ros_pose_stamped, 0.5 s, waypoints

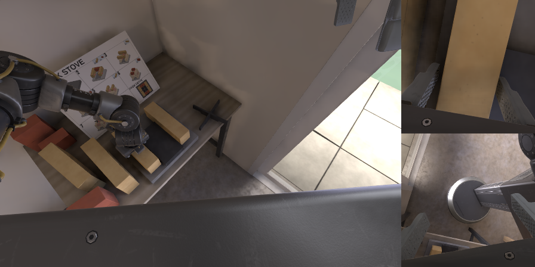R 319 -215 1363, -40 -20 -89, -90 25 35, 110. L 450 238 790, 22 21 -95, 69 -72 0, 74. Base. Camera 113 -5 1497, 48 -4 -88, -8 -100 0
right_pose: {position: {x: 0.3187, y: -0.2148, z: 1.3635}, orientation: {x: 0.612, y: -0.756, z: -0.049, w: 0.228}}
right_gripper: {position: 0.1100}
left_pose: {position: {x: 0.4500, y: 0.2376, z: 0.7902}, orientation: {x: -0.917, y: -0.368, z: -0.146, w: 0.059}}
left_gripper: {position: 0.0739}
base: {forward: 0.0000, left: 0.0000, turn_left: 0.000}

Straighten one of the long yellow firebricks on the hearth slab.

right_pose: {position: {x: 0.3202, y: -0.2141, z: 1.3632}, orientation: {x: 0.612, y: -0.756, z: -0.049, w: 0.228}}
left_pose: {position: {x: 0.4525, y: 0.2365, z: 0.8156}, orientation: {x: -0.917, y: -0.368, z: -0.145, w: 0.060}}
base: {forward: -0.0001, left: 0.0000, turn_left: 0.000}
